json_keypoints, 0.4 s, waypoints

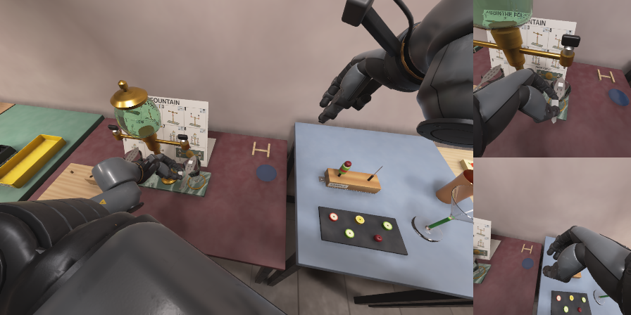R 445 50 523, -4 31 -95, 100 9 -1, 24, tips 17 26 124, 25 67 125, 6 67 125, -13 41 67. L 319 405 194, 37 -46 -81, -61 -77 16, 3, tips 16 -32 123, 24 -58 125, 6 -45 66, -13 -42 59. Camera 115 41 736, 53 33 -78, 53 -85 0
{"right": {"points": [450.3, 12.7, 637.2, 423.4, 48.2, 523.6, 467.6, 52.2, 523.0], "thumb": [17.2, 26.4, 123.6], "index": [25.3, 67.0, 124.5], "middle": [5.6, 67.5, 124.9], "ring": [-13.1, 40.5, 67.0]}, "left": {"points": [275.0, 460.8, 291.3, 312.2, 396.5, 196.3, 326.2, 414.1, 192.6], "thumb": [16.1, -32.2, 123.4], "index": [24.5, -58.1, 125.4], "middle": [5.6, -44.9, 65.6], "ring": [-13.5, -42.3, 58.6]}}

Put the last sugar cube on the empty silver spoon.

{"right": {"points": [450.2, 12.3, 637.0, 423.4, 47.8, 523.3, 467.5, 51.8, 522.8], "thumb": [17.1, 25.9, 123.8], "index": [25.5, 67.1, 124.5], "middle": [5.6, 67.7, 125.0], "ring": [-13.3, 40.5, 66.2]}, "left": {"points": [215.8, 565.8, 310.7, 259.0, 508.4, 214.1, 269.9, 525.4, 211.0], "thumb": [18.1, -37.2, 122.4], "index": [24.0, -51.6, 123.0], "middle": [5.6, -44.8, 65.9], "ring": [-13.3, -41.9, 59.0]}}
